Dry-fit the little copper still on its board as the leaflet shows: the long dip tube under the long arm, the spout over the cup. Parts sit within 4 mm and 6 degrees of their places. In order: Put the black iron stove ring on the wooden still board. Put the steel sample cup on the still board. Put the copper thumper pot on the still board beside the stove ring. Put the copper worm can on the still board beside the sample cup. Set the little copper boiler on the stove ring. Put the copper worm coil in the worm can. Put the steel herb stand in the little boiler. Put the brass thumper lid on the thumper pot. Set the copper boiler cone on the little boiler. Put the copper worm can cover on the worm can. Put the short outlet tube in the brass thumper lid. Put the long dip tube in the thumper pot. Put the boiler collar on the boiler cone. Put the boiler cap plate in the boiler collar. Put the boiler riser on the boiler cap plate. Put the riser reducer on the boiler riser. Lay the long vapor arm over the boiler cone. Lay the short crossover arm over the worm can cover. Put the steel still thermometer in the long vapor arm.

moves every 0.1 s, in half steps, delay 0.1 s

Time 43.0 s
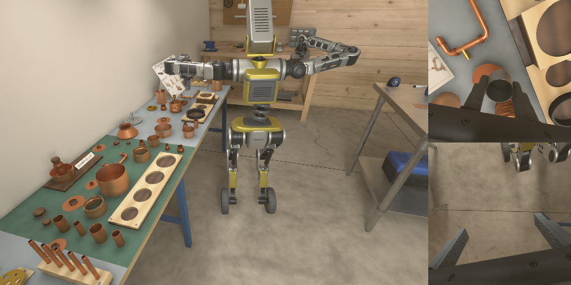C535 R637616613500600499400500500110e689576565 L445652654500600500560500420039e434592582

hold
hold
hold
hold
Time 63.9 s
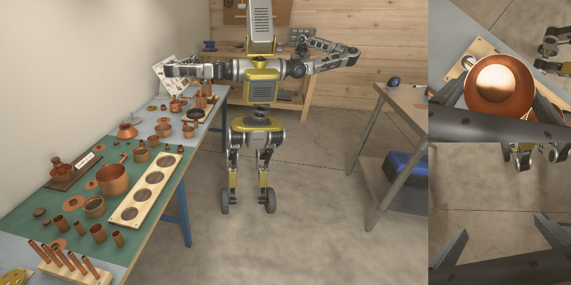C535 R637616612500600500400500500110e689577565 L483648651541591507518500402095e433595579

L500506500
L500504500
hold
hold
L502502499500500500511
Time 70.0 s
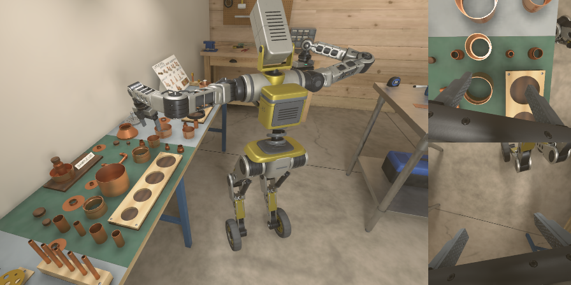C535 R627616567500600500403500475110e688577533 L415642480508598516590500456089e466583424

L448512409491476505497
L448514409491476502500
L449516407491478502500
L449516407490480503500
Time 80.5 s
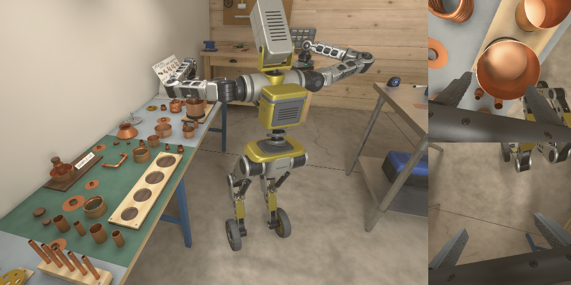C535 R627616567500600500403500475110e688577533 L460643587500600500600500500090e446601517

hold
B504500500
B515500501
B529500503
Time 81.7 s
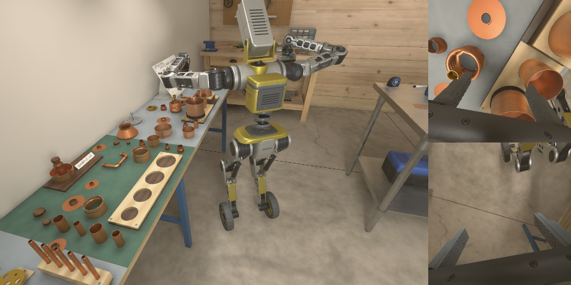C535 R613616610500600500404500473110e676577578 L446643626500600500600500502090e434601556

hold
hold
hold
hold
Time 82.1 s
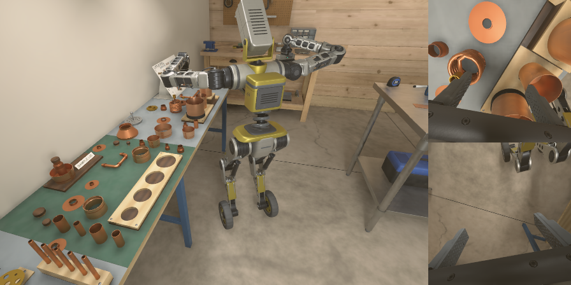C535 R613615610500600500404500473110e675577579 L446643626500600500600500502090e434601556

hold
hold
L471502490500498500487
L441504478500498500460
L421508468500496500460
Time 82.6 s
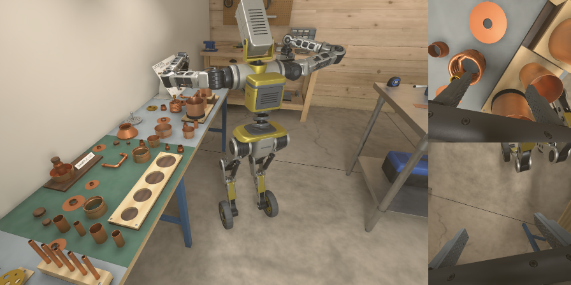C535 R613616610500600500404500473110e675577579 L442643625500600500600500503072e432601553

L417512466500494500485
L435518473
L457520481
L480514491
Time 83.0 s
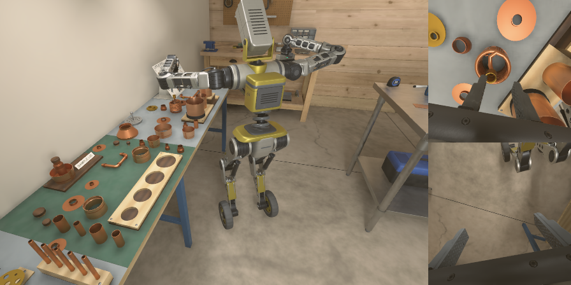C535 R613616610500600500404500473110e676577579 L427646618500600500600500506042e430601546

L493506498
hold
hold
hold
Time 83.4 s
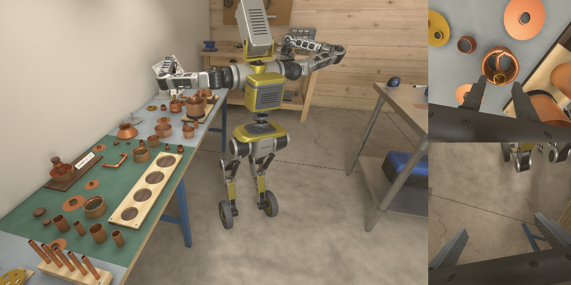C535 R613616610500600500404500473110e675577579 L425648617500600500600500506042e430601546

hold
L502498499
L503498498
hold
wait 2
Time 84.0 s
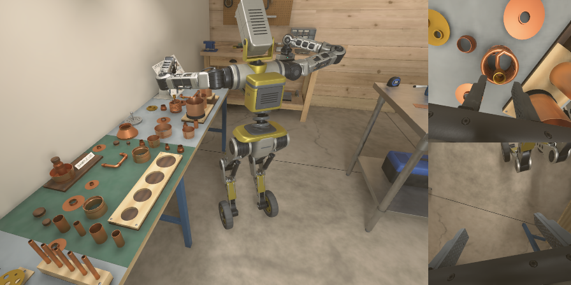C535 R613616610500600500404500473110e675577579 L425647617500600500600500506042e429601545

L500522503
L498540504498500501500
L497542502
L498532501
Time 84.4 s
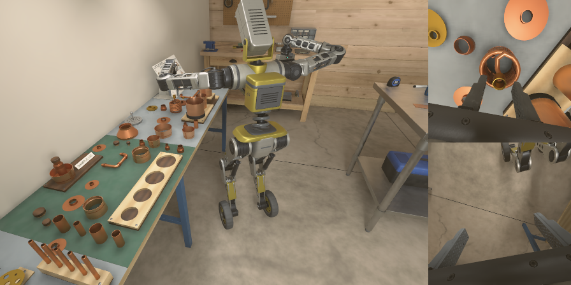C535 R613616610500600500404500473110e675577579 L425653618500600500600500506042e430603546

L500518500
hold
hold
L502498499500500500466
hold
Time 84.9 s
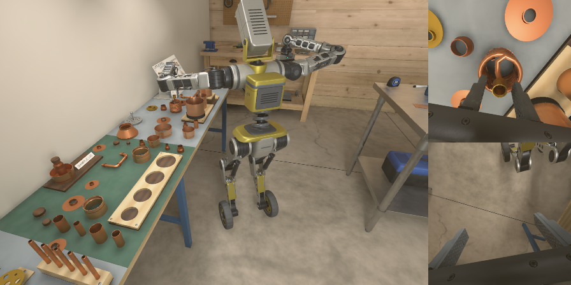C535 R613616610500600500404500473110e675577579 L425656618500600500600500506042e430604546

L500500500
hold
hold
hold
L502478503
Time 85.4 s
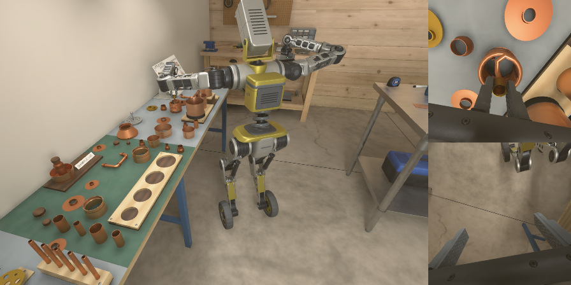C535 R613616610500600500404500473110e675577579 L425656618500600500600500506022e430604546

L510454510
L527432522502498499500
L545422531500496500500
L554420536500494500500
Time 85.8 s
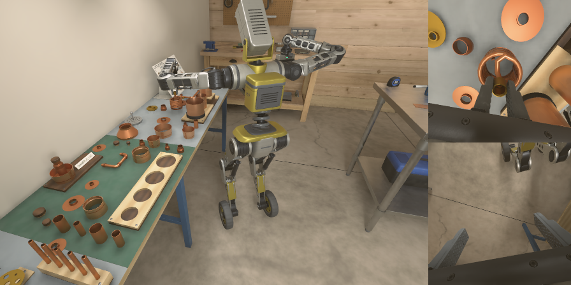C535 R613616610500600500404500473110e675577579 L429646621500600499600500507022e431600551

L557422536500492500500
L557422533500492500500e521462545
Re500500500 L560424534503492500500e521446539
L563426534502492499500e524436537
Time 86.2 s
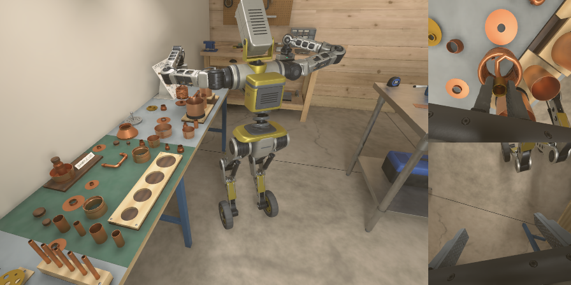C535 R613616610500600500404500473110e675577579 L442629628500600499599500512022e436592561

L564428536500492500500e532428541
L568434538501492502500e538432541
L574442538501494502500e545444543
L579460542500494500500e552458546
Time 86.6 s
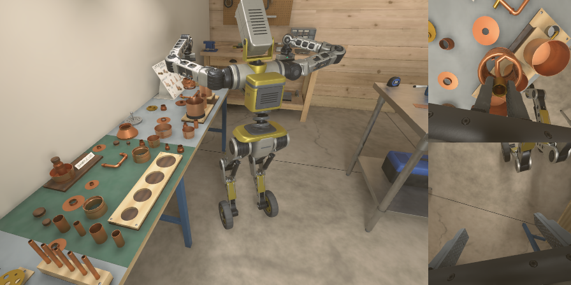C535 R613615610500600500404500473110e675577579 L454616636500600500598500518022e442581568

L583476546502494499500e556476550
L580496546
L573512544
L556520535
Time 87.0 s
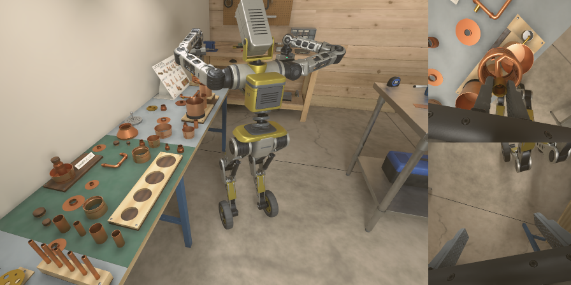C535 R613616610500600500404500473110e675577579 L474611647500600500598500522022e456575581

L536520523500500500500
L517512509
hold
hold
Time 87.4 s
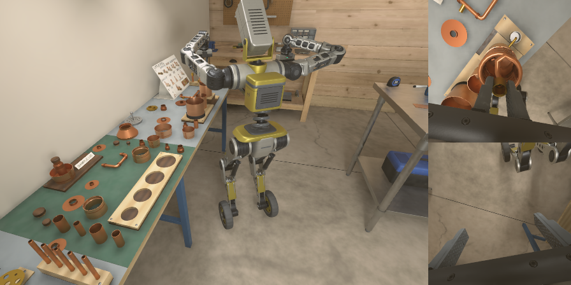C535 R613616610500600500404500473110e675577579 L481615651500600500598500522022e460576584

hold
hold
hold
L499496498
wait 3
L502504499500502500500
L505512496500506500500
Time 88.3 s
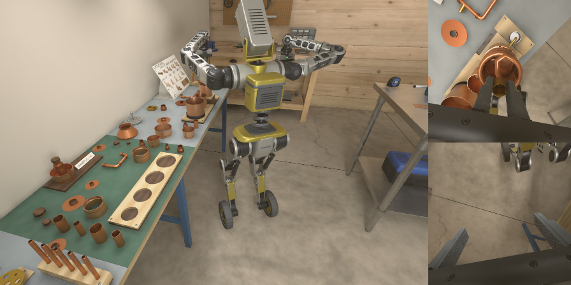C535 R613616610500600500404500473110e676577579 L481614651500600500598500522022e460577584

L502518496
L500524497
L502536499
L502548499
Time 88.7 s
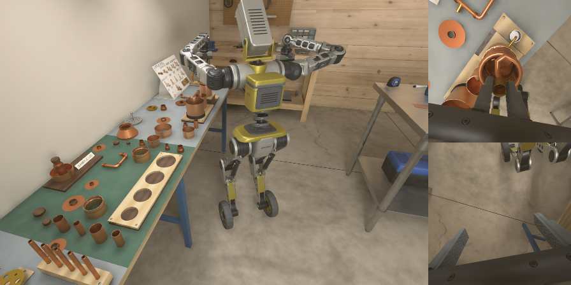C535 R613616610500600500404500473110e676577579 L481619650500600500598500519022e458579583

L500558500
L500564500
L500558500
L500546500
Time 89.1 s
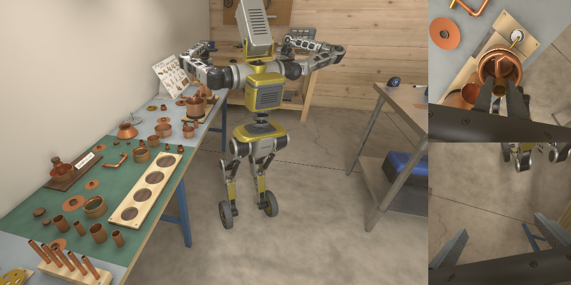C535 R613616610500600500404500473110e676577579 L481631650500600500598500519022e457585583

L502532499
L500524497
hold
L500502500
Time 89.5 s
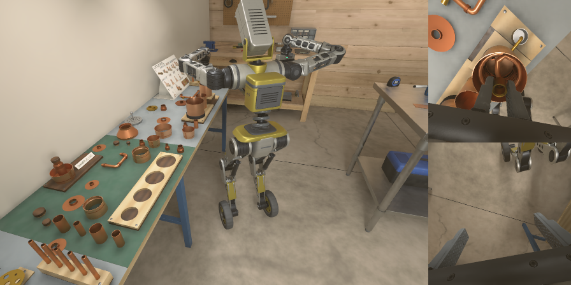C535 R613616610500600500404500473110e676577579 L481640650500600500598500519022e456589583

hold
hold
L500500500500500500511
hold
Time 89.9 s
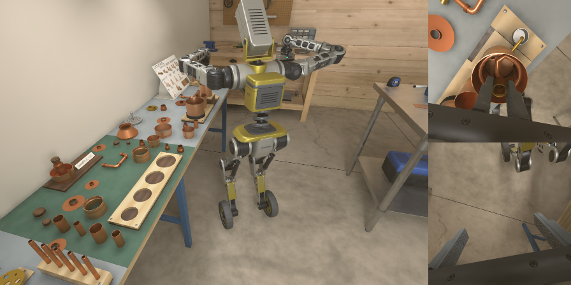C535 R613616610500600500404500473110e676577579 L481640650500600500598500519022e456589583

hold
hold
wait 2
L500486500
L499472498
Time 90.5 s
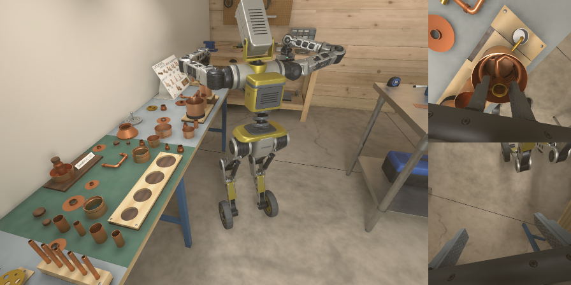C535 R613616610500600500404500473110e676577579 L481639650500600500598500519033e456589583

L499466498
L495468497
L485476491
L473484483
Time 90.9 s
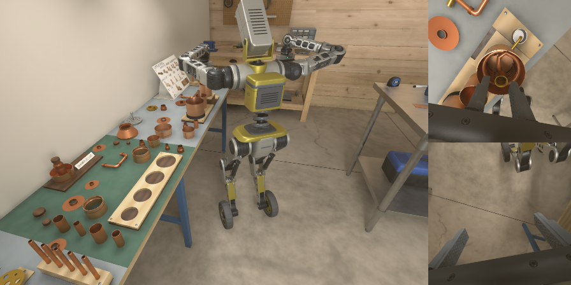C535 R613616610500600500404500473110e676577579 L480633649500600500598500519033e455586582

L455490472
L434492463
L420494454503496500500
L410498449507494502500
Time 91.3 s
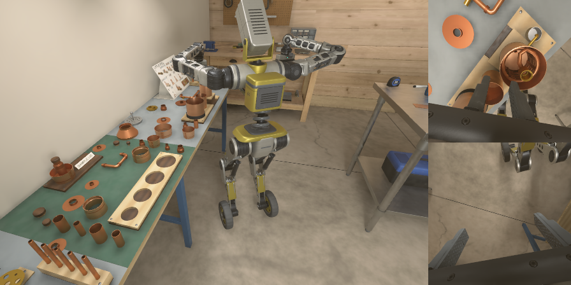C535 R613616610500600500404500473110e676577579 L469631643500600500598500520033e448585576

L406502447507494502500
L408506448507494502500
L408508448510492503500
L406510447510492503503
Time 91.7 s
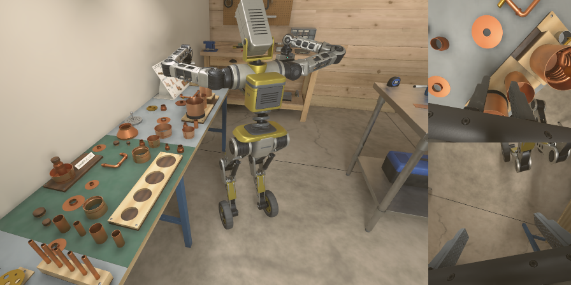C535 R613616610500600500404500473110e676577579 L446632630498600508597500525033e433587555

L408512448510492503500
L408514448510490503500
L408516448511490504500
L408518448511490504500
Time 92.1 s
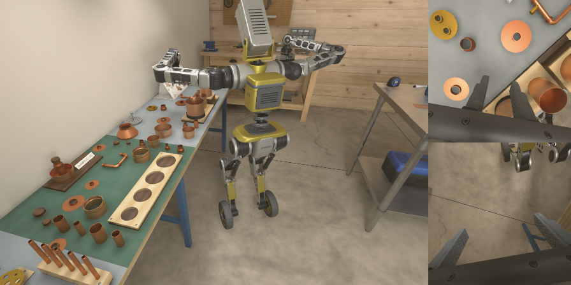C535 R613616610500600500404500473110e676577579 L428634619495599514595500531036e428589542

L409520450511490504500
L408522448511490504500
L408522448511490504500
L409524447511490504503
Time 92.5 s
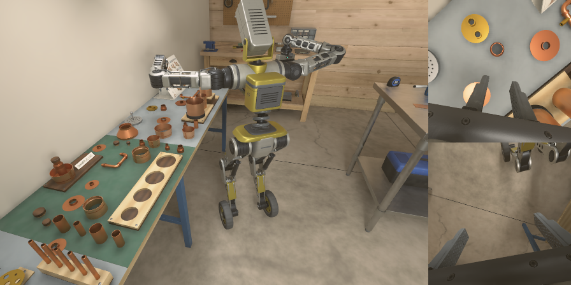C535 R613616610500600500404500473110e676577579 L408639608491597522592500538036e426592527

L409526447511490507500
L409526447511490507500
L412526447509490505500
L412528447508492504500
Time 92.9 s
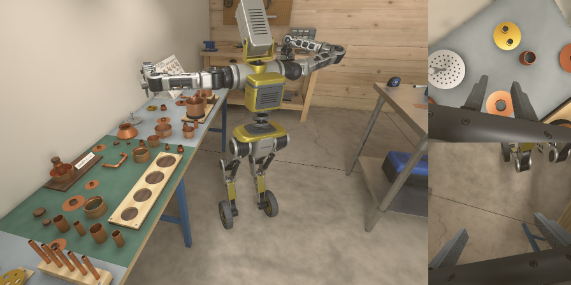C535 R613616610500600500404500473110e676577579 L385645595485594530589500546039e426593514

L411530446508492504500
L412530445509492505500
L416532447507494505500
L424534453505494503500
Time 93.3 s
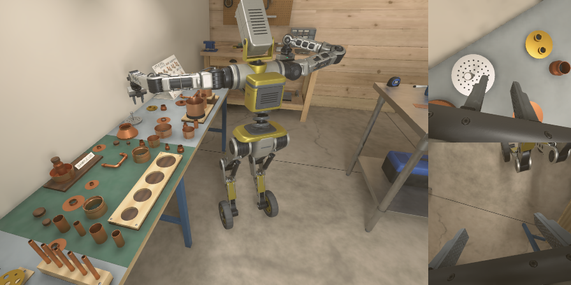C535 R613616610500600500404500473110e676577579 L366652582480592534586500551039e426594512

L444534465504496505500
L463530476502498503500
L483516488
L495504497
